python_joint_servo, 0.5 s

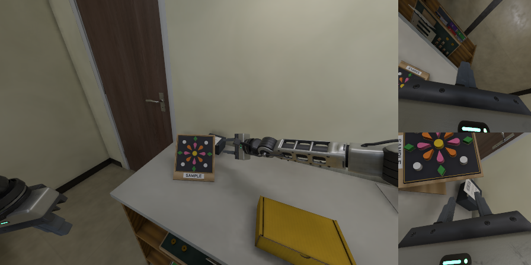R joints 77 69 -98 91 -117 6 -48, 604 -333 918, 84 33 -43, 50 -17 85, 45. L joints 100 66 -100 121 97 -73 43, 388 215 941, 9 -23 -97, 21 96 -21, 0. Torso joints 381. Base. Camera 126 -29 1283, 84 -29 -47, -32 -95 0
right.servo_j([1.351, 1.200, -1.707, 1.593, -2.036, 0.112, -0.831])
right.gripper.move(0.045)
left.servo_j([1.748, 1.153, -1.744, 2.117, 1.686, -1.282, 0.744])
left.gripper.move(0.000)
torso.move(0.381)
base.move(0.000, 0.000, 0.000)

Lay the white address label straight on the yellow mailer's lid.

right.servo_j([0.708, 0.953, -0.909, 1.419, -2.614, 0.163, -0.468])
